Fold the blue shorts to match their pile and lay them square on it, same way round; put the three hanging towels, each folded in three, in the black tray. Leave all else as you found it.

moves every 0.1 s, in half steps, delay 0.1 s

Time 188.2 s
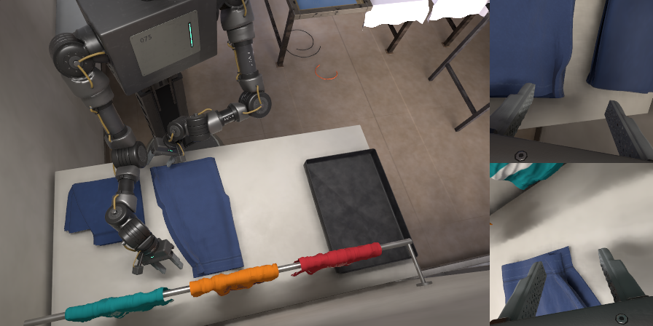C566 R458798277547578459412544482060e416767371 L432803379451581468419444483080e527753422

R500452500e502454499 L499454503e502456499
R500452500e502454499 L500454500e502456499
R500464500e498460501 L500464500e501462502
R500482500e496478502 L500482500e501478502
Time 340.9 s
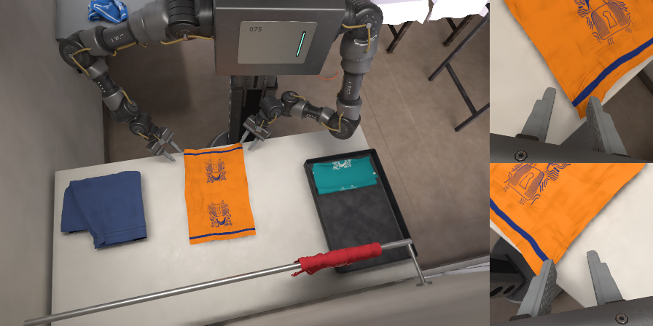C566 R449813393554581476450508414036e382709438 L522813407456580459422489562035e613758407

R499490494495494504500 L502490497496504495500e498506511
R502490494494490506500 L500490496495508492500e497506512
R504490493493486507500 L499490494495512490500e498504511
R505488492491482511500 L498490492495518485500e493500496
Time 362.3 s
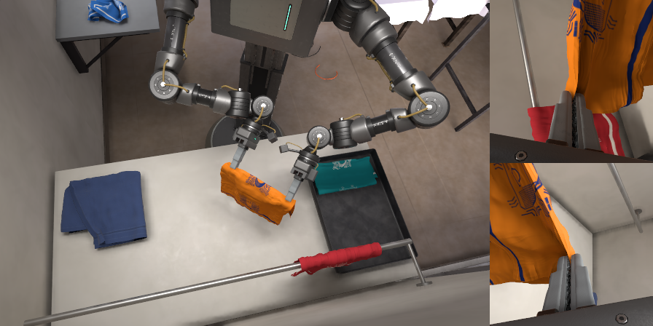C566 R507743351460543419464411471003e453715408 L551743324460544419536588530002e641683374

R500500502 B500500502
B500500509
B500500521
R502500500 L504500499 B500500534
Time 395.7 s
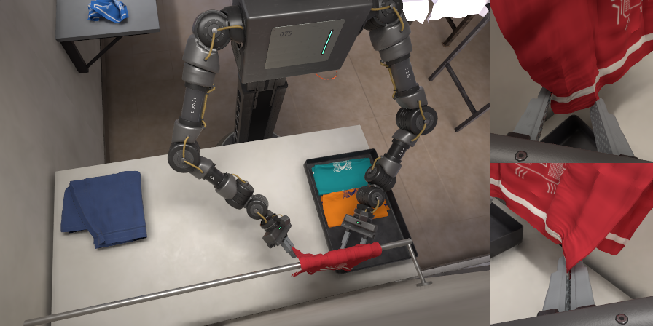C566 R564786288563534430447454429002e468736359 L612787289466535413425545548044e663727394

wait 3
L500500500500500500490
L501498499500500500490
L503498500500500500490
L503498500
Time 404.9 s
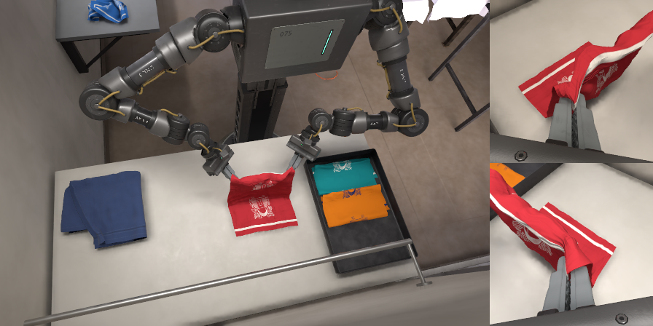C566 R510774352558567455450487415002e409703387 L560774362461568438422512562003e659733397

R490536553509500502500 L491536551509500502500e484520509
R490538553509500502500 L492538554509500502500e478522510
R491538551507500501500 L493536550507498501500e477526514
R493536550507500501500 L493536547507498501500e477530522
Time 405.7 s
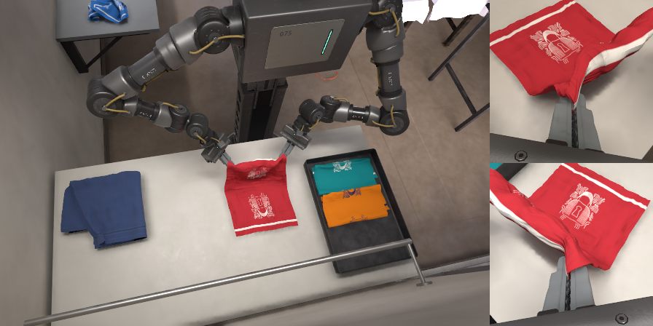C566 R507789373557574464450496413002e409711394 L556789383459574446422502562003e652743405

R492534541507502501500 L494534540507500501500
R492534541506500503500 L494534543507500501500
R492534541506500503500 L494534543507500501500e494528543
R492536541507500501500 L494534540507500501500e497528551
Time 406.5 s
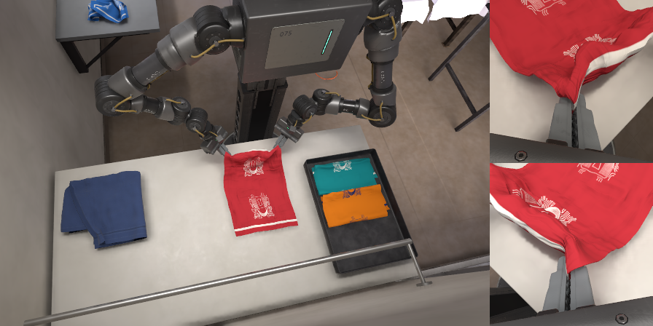C566 R504804390555578470450503414002e410719400 L553804400458578454422494562003e649753419

R493530532507500501500 L495530533
R494528527506500503500 L496528529504500501500
R496526526506500503500 L496526526504500501500
R496524523504500501500 L498524523506500500500
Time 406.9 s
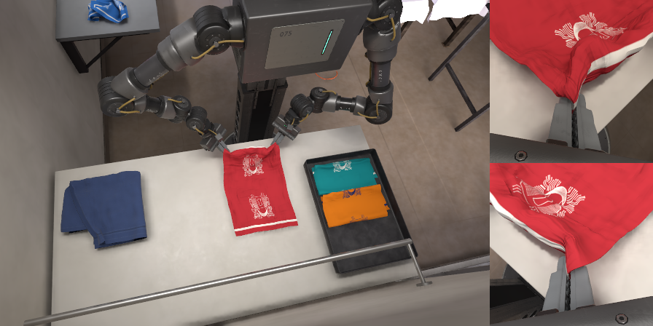C566 R503810397555580474450506414002e412722402 L552811407457579457422491562003e648755424

R495522520504500501500 L498520520506500500500
R497520516504500501500 L498520517504500501500e500500503
R498520514504500501500 L499518516504500501500e499500501
R496518513 L498518514504500501500
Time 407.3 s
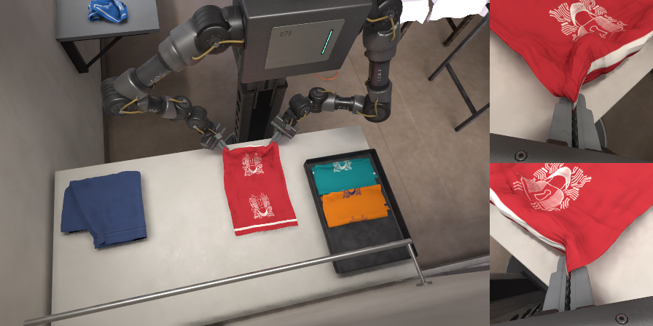C566 R502815401554581477450509414002e413724403 L551815411457581460422489561003e648756426

R496514510503500500500 L498514511
R498510509 L499510507503500500500
R499504504501500501500
hold
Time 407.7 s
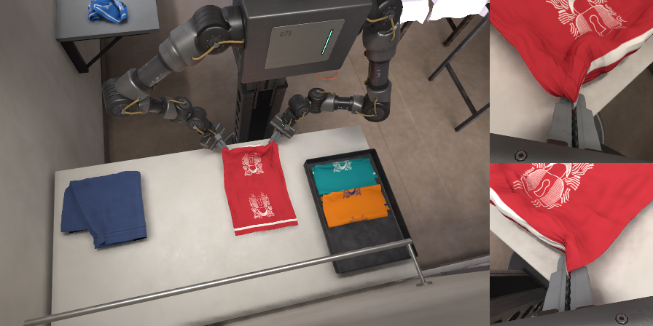C566 R502818404554581478450510414002e414726404 L551818414456581461422487561003e647757427

hold
R500500500
hold
R499500501500500500508 L501500501500500500510
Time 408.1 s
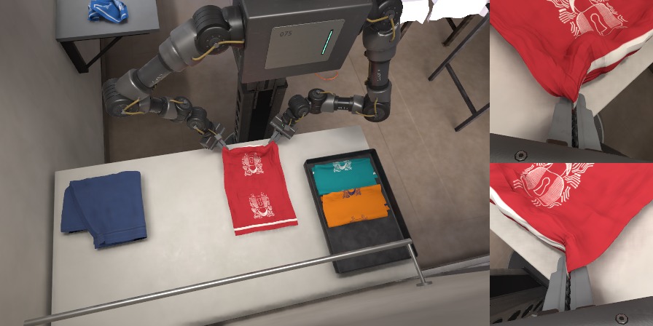C566 R502818404554582479450510414002e414726404 L551819414457582462422487561003e647757427

L503498503500500500507
R497498500500500500514 L503498503500500500517
R497496500 L503496503
R496496502500500500510 L503496503500500500521
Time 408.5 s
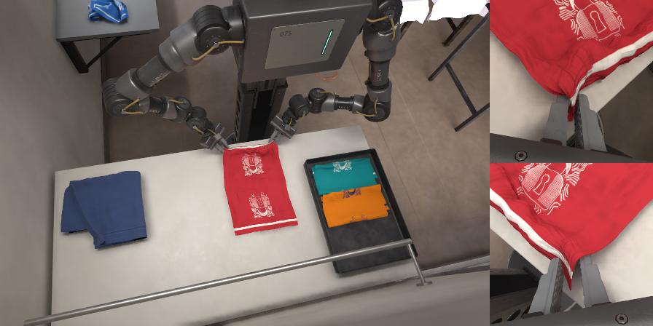C566 R501818404554582478450510414020e414725404 L551818414457582462422487561014e648757427

R493496502 L506496503
R490494499 L509494502
R486492498 L513492504
R481490497 L519492503499500501500
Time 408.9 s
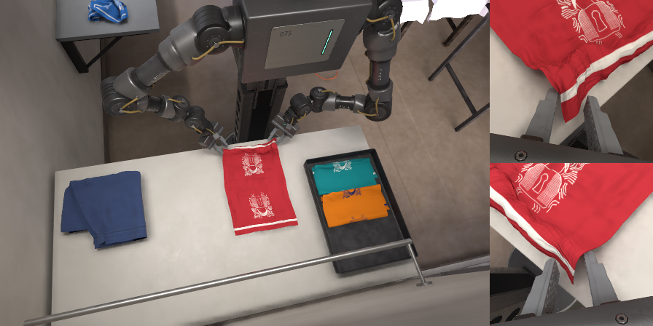C566 R499817404554582479450510414030e413724404 L553817415457582462422487561030e649756428

R474488496499500499500 L526488504e527498527
R471488493496502499504 L531486504497498500504e530498538
R471486493 L530486505
R474486493497500500505 L526486504496500499505
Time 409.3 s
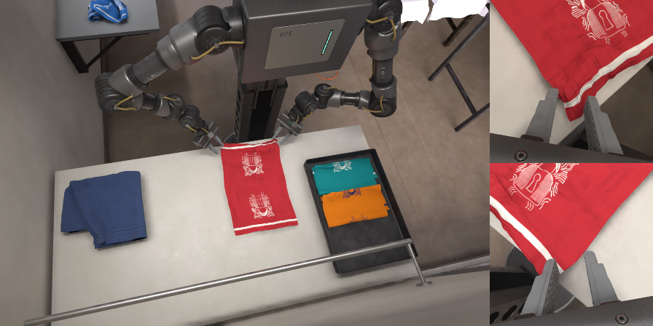C566 R494815403554581477449509414034e410719404 L559815416457581461422488561033e654756432

R480486493 L523488502
R488488492497498500500 L513488501497502497500
R497488495496496502500 L506490500497504497500
R500490494495492503500 L501490499497506495500
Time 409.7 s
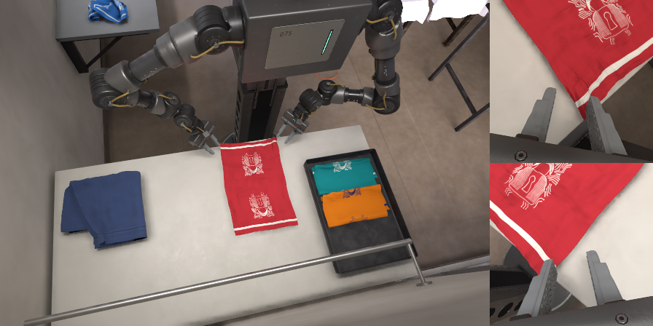C566 R490812401554581476450507414035e407715404 L562812416457581459422490562035e657754435

R501490493493488507500 L500490494495510490500
R504490490492484509500 L500488492495514488500
R505488488489482512500 L499488489495518485500
R505490488488480513503 L498490487493522483503
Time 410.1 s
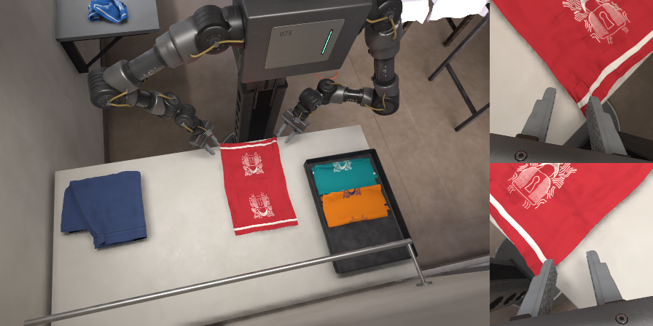C566 R491810400552582477459500409035e407713403 L562810415460583460427498569035e656755434

R507490490488476513500 L499490486492524482500
R506490487488474516500 L501490487493524481500e483498466
R506490487487474518500 L499490486493524478500e481498459
R508490485487474518500 L498490485493524478500
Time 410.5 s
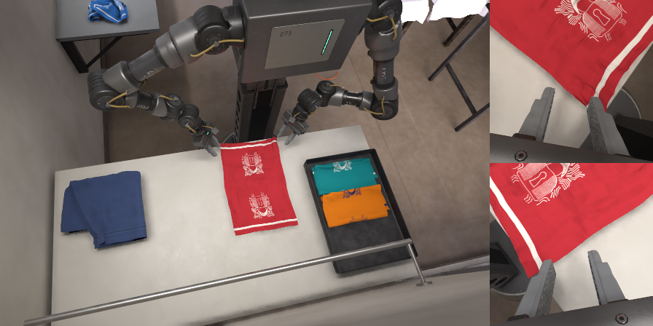C566 R492808397546586477476488404038e407713401 L562808412465586462441511580038e654754428

R506492487490474518500 L499492480496524478500e481492461
R508492485490476518500 L499494483496524478500e490494472
R509492487490478518500 L500494482497522479500e495500493
R511494485491480516500 L499492483498520482500e494510516
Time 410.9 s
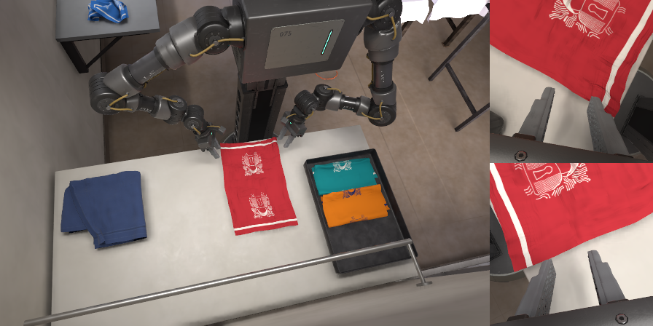C566 R493806394539589478496478403038e408713399 L562806408472589465459522588038e650753420

R509494487492482517500 L500494482499518483500e492514530
R508496485494486516503 L498496485501514484503e485518535
R509498487498492514500 L498498482502508486500e479518529
R511500485501496511500 L496500480504504487500e474518525
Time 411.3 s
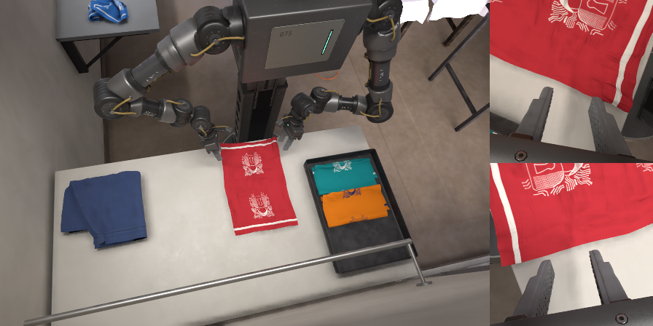C566 R495805391531592478510473404041e411716395 L562805405480592468472526592041e648756425

R512502484502498513500 L495502479505502488500
R513504485505498512500e534510444 L495504479508500488500
R518506483506500514500e548510425 L493506478511500488500
R519508482508500515500e566510409 L493508475512500489500
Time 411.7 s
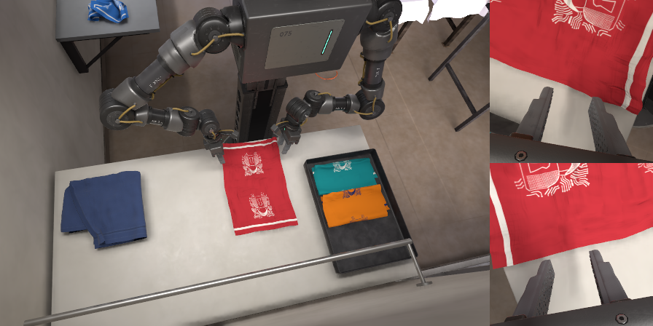C566 R498805388523595480514476404041e416718388 L561805400488595472476524594041e642760431

R519510482508498515500e587510398 L490510475512502489500
R516512482507498517500 L490510475512502489500
R515514481508500518500 L490510475512500489500
R515512481509500516500 L490510478511500491500
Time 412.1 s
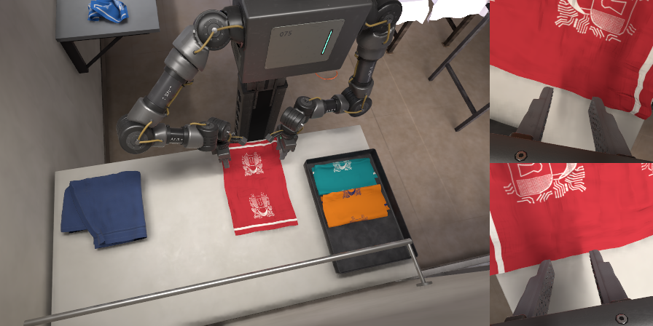C566 R502807384513598484517482403041e431721369 L559808395495598482479517596041e630764437

R515512484508500515500 L490510481509502490500
R512510489506498514500 L492508482508502491500
R508508491505498510500 L494506486505500494500
R505504494503500505500 L495504493503500497500
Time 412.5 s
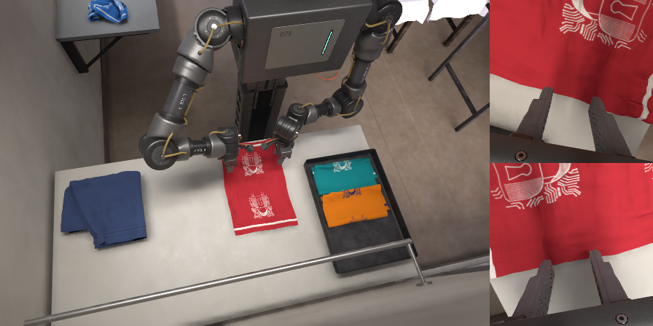C566 R505809380504599489520488403041e450722356 L557810391501599489480511597041e621764435

L499502499501500499500
hold
L500498500
hold
R500504500501500501500 L500504500
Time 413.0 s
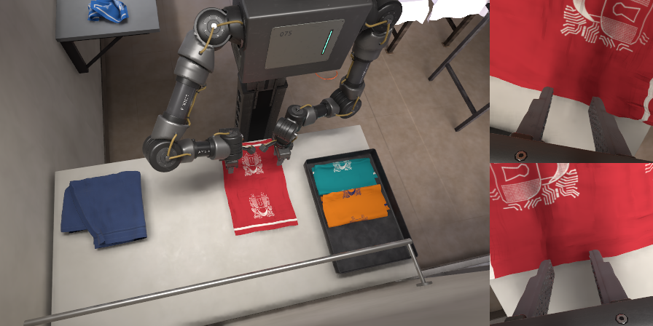C566 R506810380502599490520490403041e453722354 L556810390502599490480510597041e619764435

R501512501 L501512499503500500500
R501520501504502501500 L501520499506502500497
R501526501506502500500 L503526500507502501500
R501532501507502501500 L500530500506502503500
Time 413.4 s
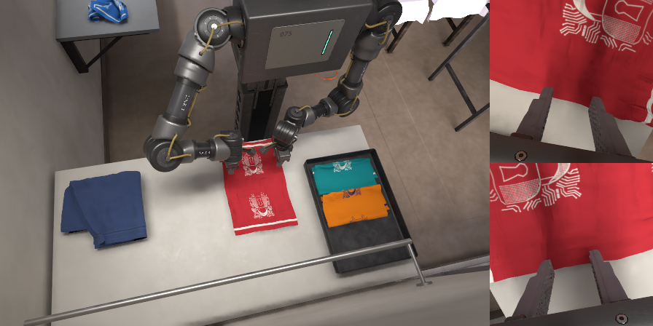C566 R506813380501600492519492402041e453723355 L557813390502600493481507598038e617765436

R500534503507502501500 L501534499506502503500
R503532503507502501497 L501534499507502501500
R503532503507502501500 L503532500506500500500
R503528500506500500500 L503528500504500501500
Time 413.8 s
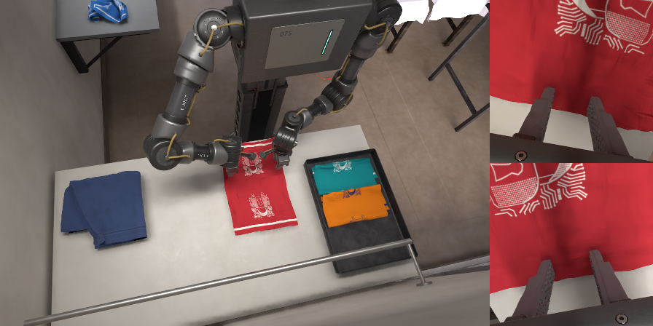C566 R506820381501600497518497402041e452726357 L557820390501600498482502598038e612766442

R500520500504500501500 L501520499504502501500
R499512501 L500514500
R501506501
hold
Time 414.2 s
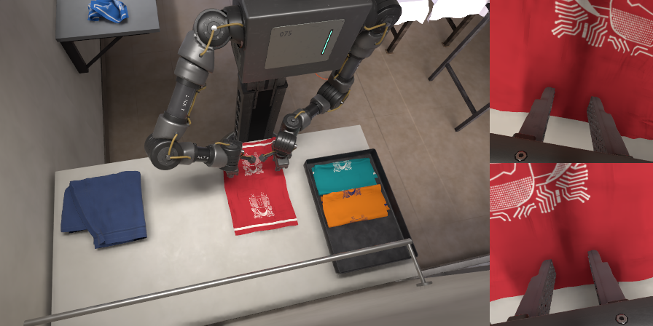C566 R506824381500600500517500402038e453727358 L557824390500600500483500599038e608766445

hold
hold
R500502500501500499494 L503502500500500500494
hold
hold
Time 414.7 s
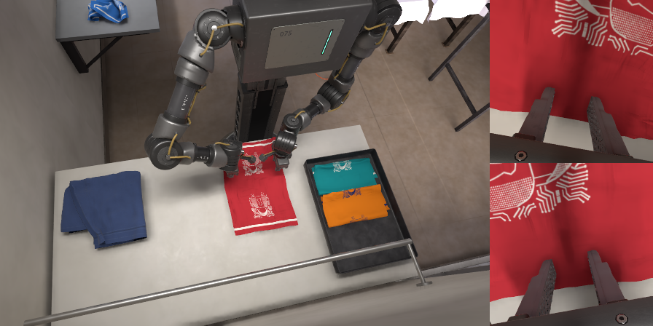C566 R506824381500600500517500402032e453727358 L557824390500600500483500599038e609766445

hold
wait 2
R500502500500500500495 L500502500500498500495
hold
hold
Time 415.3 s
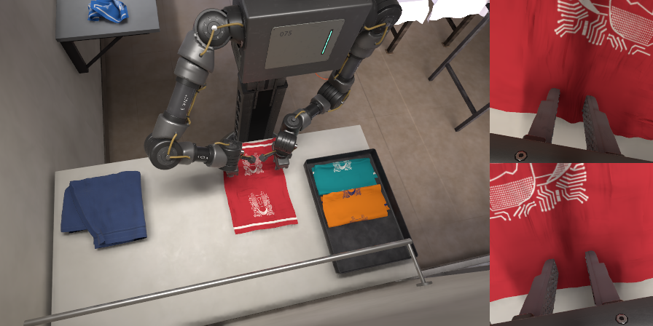C566 R506824381500600500517500402032e453727358 L557824390500600500483500598027e609766445

hold
hold
hold
R500502500500500500494 L500502500500500500494
hold
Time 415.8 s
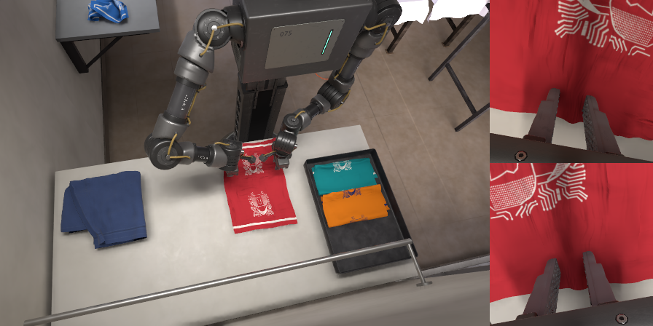C566 R506824381500600500517500402027e453727358 L557824390500600500482500598027e609766445

hold
hold
R500502500500500500495 L501502501500500500494
hold
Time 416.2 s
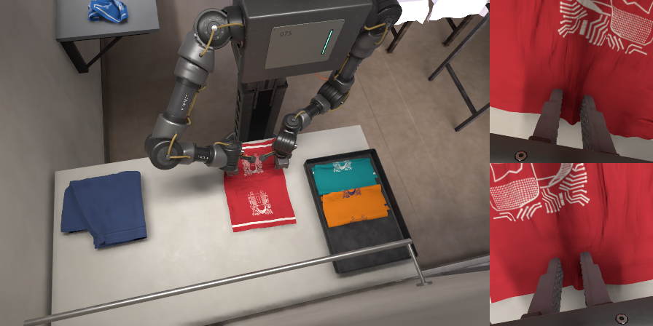C566 R506824381500600500517500402022e453727358 L557824390500600500483500598021e609766445

hold
hold
R500502500500500500494 L500502500500500500495
hold
hold
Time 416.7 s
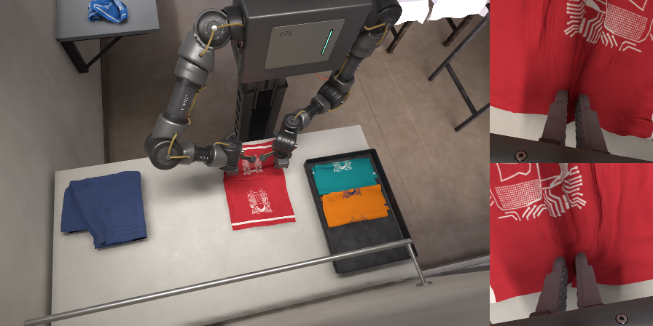C566 R506824381500600501517500402011e453727358 L557824390500600500483500599011e609766445

hold
R500502497500500500497 L503502500500500500497
R500502497500500500504
hold
hold
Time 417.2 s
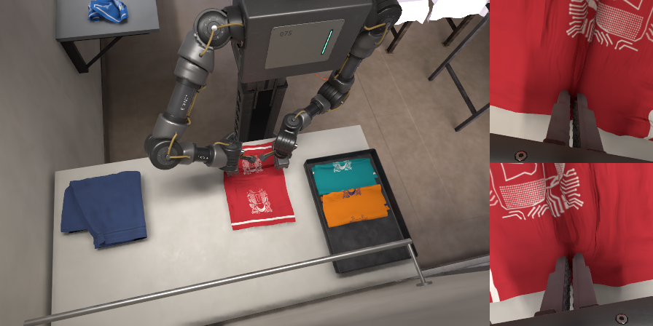C566 R506823381500600501518501402006e453727358 L557823390500600500483500599005e609766445

R500502500499500501490 L500502500501500499495
hold
hold
hold
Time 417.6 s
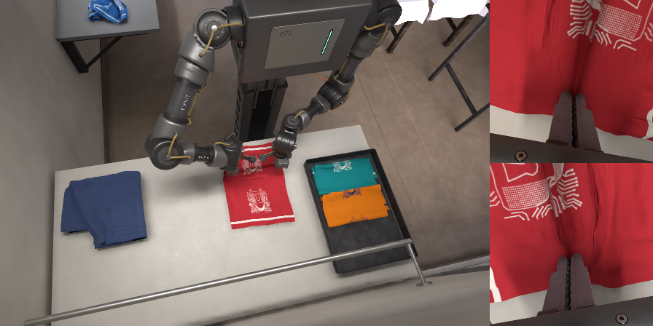C566 R506824381500600500518500402002e453727358 L557824390501600500483500599002e609766445

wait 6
Le502502513
hold
hold
hold
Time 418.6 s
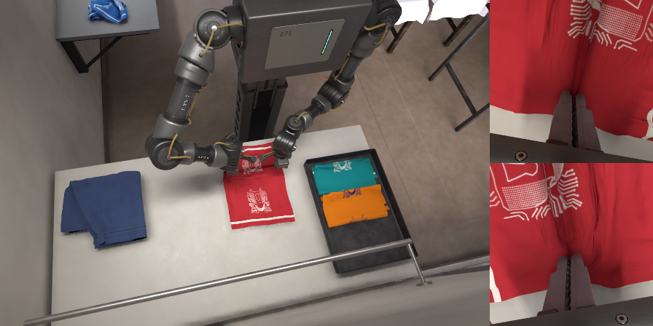C566 R506824381500600500518500402002e453728358 L557824390501600500483500599002e609766446

R499500499 Le499500513
R500494494499500499500 L503494497497500500500
R502484491496500499500 L503486494496500502500
R502476489493500499500e502486489 L504476490493500499500
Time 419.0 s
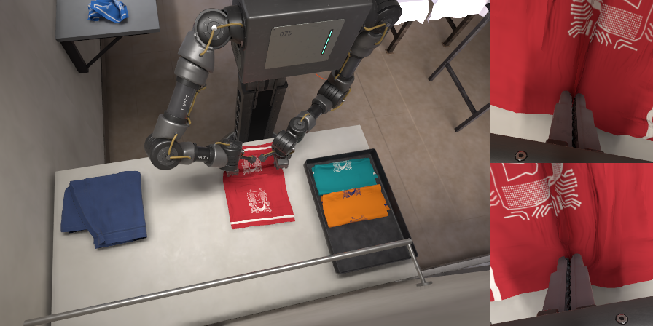C566 R506823381500600500518500402002e453727358 L557823390501600500483501599002e609766447

R502470489490500499500 L504470487491498498500
R502468486490500499500 L503466484490500499500
R503466484490500499500 L503466484490500499500
R503466481489502498500 L505468483489500498500
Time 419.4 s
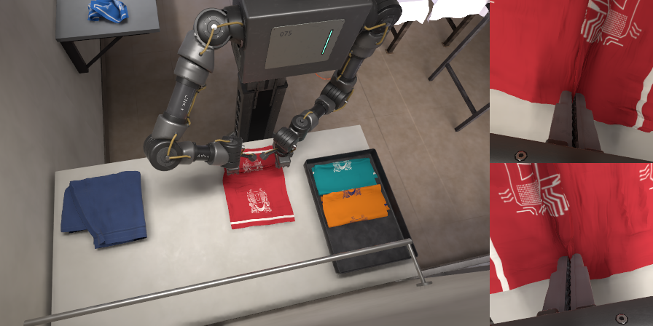C566 R507817378501600494518494402002e453724356 L558817387501600494483506598002e612766445

R505468480489500498500 L505468480489500498500
R504470477489500498500 L504468477489500498500
R507472474486500498500 L506470476489500498500
R507472468486498498500 L507474471487498496500
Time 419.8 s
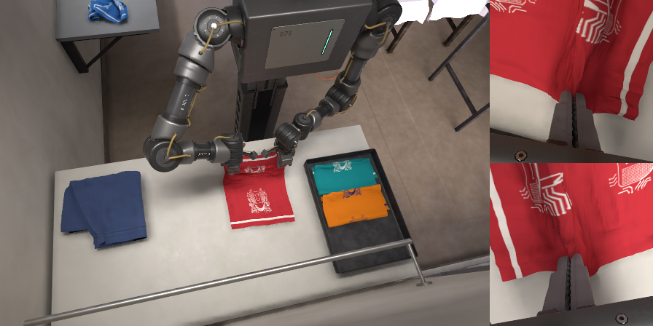C566 R508810374503599486517486403002e453721354 L558810383503599485483515597002e616765440

R508474464486498498500 L507474468486498498500
R508474459484498497500 L509474463484498497500
R510474456483496498500 L509474460484496497500
R510474453483496498500e503482484 L511474458484496497500
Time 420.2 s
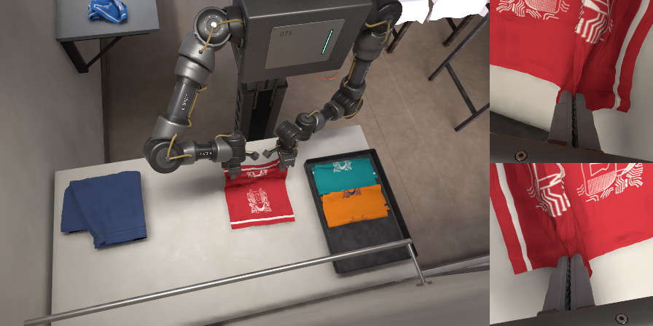C566 R509805366505597476518475405002e454718351 L560805376505597475482525595002e621764432

R513474450481496497500e501482487 L509474457483496498500
R513474447483496495500e488480495 L512474454481496497500
R513474447483496495500 L512474454483496495500
R513472447483496495500 L512472454483496495500
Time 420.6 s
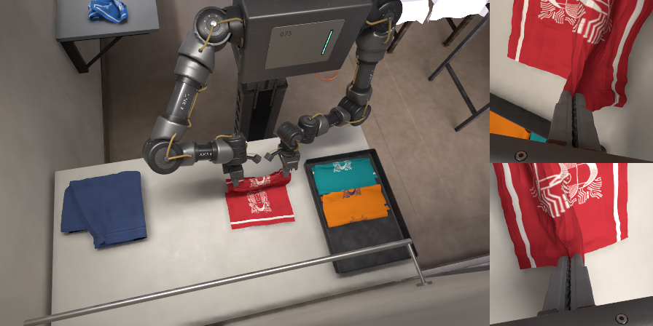C566 R512799356508593464520463409002e454715349 L562799367508593464480537591002e626760422

R511472448480496495500 L510472456483496495500
R513472450481496494500 L512472457483496495500
R514472451483498495500 L512472457483498495500
R513470455483498495500 L511472458483498495500
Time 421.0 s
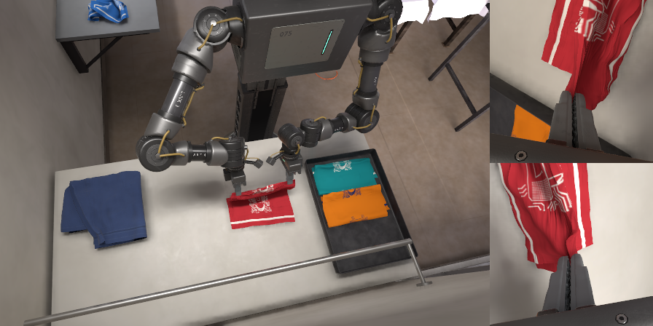C566 R514794345512587453521451415002e449712350 L565793357513587453479549585002e630755411

R515468457483498495500 L512470460484498497500
R511468461486498495500 L511470464486498495500
R509466466486498495500 L510468468486498495500
R511464472486500495500 L510464471486500495500
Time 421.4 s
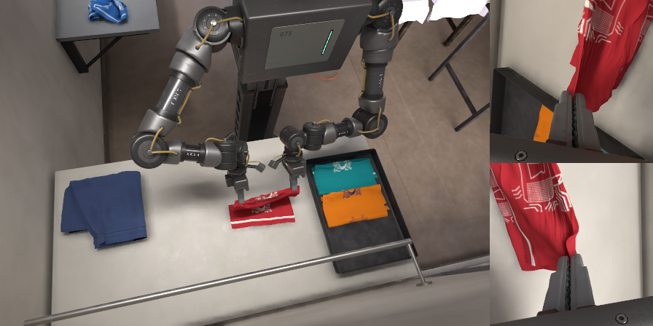C566 R517787335516581443521441422002e445709351 L567787349516581443479559578002e633749402

R514460475486500495500 L513462474486500495500
R517456475486500495500 L516458474486502495500
R517452478486502495500 L518454474486502495500
R520450481484504494500 L521452476487502496500
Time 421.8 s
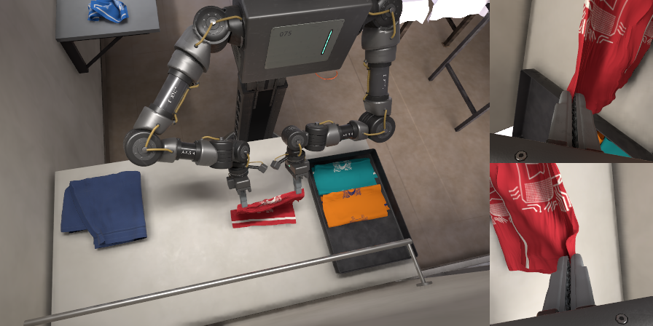C566 R519779330518574436519433428002e443706350 L569779343518573435482568571002e635742394

R523448483483504495500e501520511 L523448478486504495500
R526446483484504497500e489546528 L526448477486504495500
R525444487486504495500e494544524 L526446477486504495500
R526440486484504494500 L527446479486504495500
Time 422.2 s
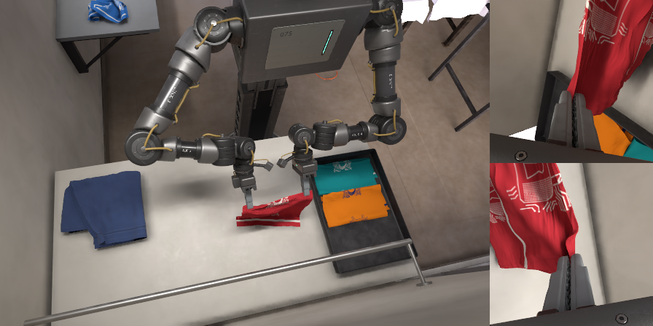C566 R524769326519566427515425435002e442710353 L574769338519566427486575564002e641735389

R529442486486504495500 L529448480487504494500
R533448487487506496500 L534450480487504494500
R532454491487506496500 L533452481487506496500
R532452491487506496500 L532456483489506498500
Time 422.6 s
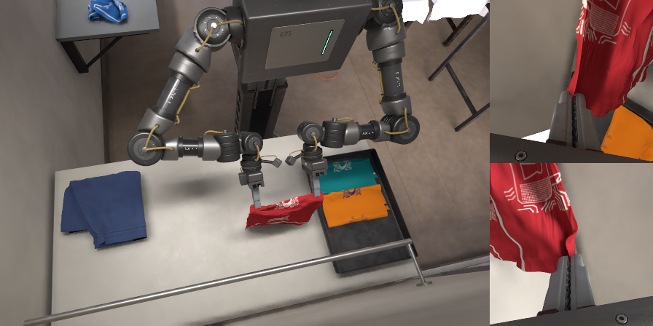C566 R530758323518558421510419442002e444714354 L580758334519558421491582557002e647727385

R531458493490506496500 L532460483490506496500
R531466493493506496500 L534466483491504495500
R531470493491506498500 L533470484493504496500
R532478494491506498500 L532478486494504497500
